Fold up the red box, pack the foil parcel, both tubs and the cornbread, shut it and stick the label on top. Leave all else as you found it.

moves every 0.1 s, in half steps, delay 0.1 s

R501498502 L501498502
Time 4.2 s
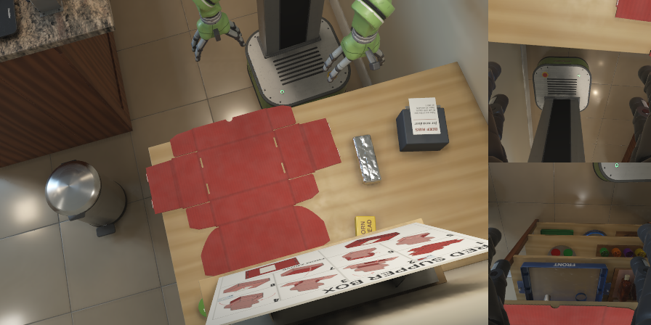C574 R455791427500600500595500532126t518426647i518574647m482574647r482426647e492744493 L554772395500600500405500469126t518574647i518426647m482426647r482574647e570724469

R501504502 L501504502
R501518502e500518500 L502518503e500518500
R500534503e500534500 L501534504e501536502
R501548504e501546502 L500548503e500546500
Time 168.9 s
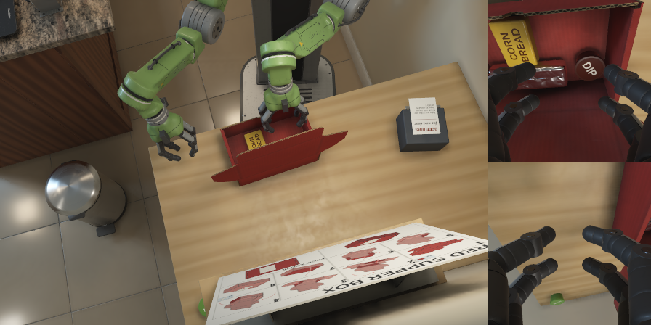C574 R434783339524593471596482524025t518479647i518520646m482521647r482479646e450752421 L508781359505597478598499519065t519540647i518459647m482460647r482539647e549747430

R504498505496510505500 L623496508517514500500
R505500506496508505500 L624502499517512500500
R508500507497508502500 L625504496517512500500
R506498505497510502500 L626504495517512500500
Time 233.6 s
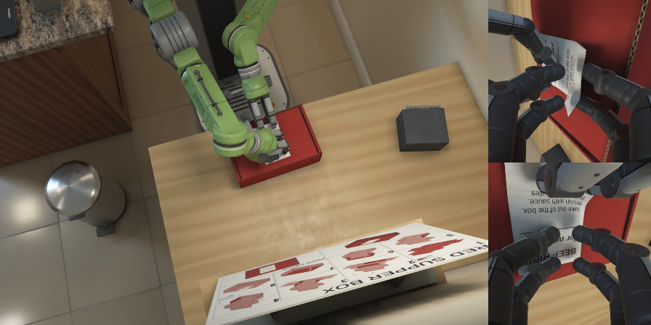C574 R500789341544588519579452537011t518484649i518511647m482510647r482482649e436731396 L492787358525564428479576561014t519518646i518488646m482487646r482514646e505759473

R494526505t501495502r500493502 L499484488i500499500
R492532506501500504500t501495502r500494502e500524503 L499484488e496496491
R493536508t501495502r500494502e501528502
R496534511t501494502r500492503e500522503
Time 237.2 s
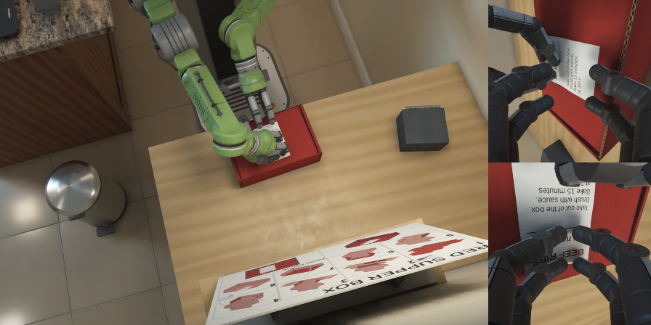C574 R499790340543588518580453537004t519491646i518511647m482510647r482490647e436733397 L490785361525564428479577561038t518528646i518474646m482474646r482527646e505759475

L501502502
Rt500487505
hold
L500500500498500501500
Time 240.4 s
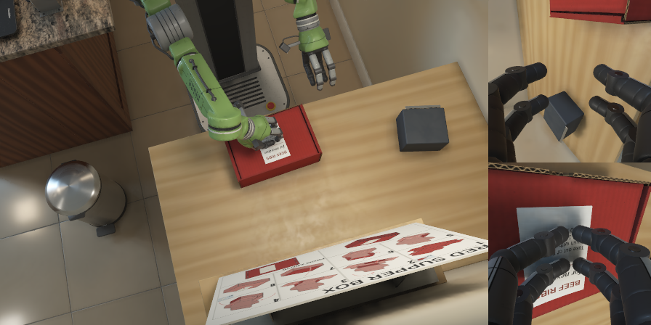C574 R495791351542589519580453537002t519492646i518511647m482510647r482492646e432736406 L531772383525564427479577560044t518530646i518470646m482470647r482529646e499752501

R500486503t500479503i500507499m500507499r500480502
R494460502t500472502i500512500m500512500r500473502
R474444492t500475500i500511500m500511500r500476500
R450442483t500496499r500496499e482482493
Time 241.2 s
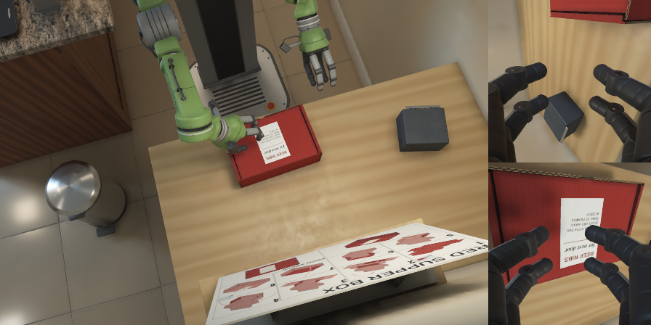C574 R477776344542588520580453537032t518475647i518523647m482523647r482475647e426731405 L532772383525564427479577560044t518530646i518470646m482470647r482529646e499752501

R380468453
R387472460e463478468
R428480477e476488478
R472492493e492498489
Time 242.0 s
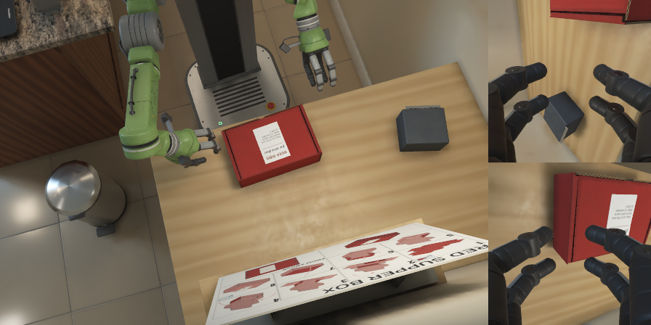C574 R452770334542589520580453537030t518477647i518523647m482523647r482477647e417727397 L532772383525564427479577560044t518530646i518470646m482470647r482529646e499752501

hold
R501500502
hold
hold
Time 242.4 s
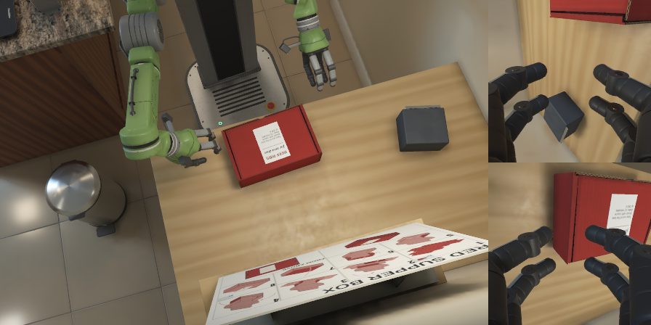C574 R452770334542589520580453537030t518477647i518523647m482523647r482477647e417727397 L531773383525564427479577561044t518530646i518470646m482470647r482529646e499752501

hold
R500498503
hold
hold
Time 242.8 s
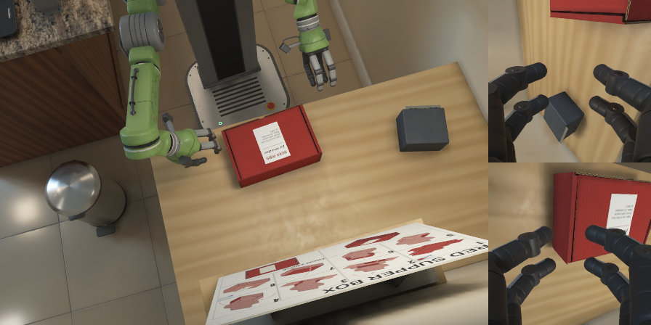C574 R452770334542589520580454537030t518477647i518523647m482523647r482477647e417727397 L532773383525564427479577561044t518530646i518470646m482470647r482529646e499752501

hold
hold
hold
hold
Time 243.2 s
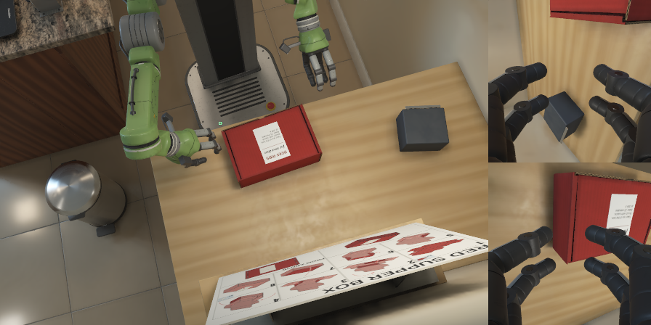C574 R452770334542589520580454537030t518477647i518523647m482523647r482477647e417727397 L532773383525564427479577561044t518530646i518470646m482470647r482529646e499752501

done
